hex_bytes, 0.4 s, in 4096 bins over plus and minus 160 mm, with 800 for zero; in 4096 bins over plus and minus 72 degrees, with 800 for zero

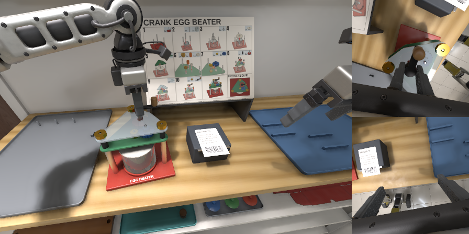R 293 194 256, -7 94 34, 98 0 20, 110. L -100 224 337, -1 100 1, 31 1 -95, 23. Base. Camera 421, 0 60 80, 100 0 0

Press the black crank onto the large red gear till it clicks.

8008008008008008000008057F885D800800800FFF800800800
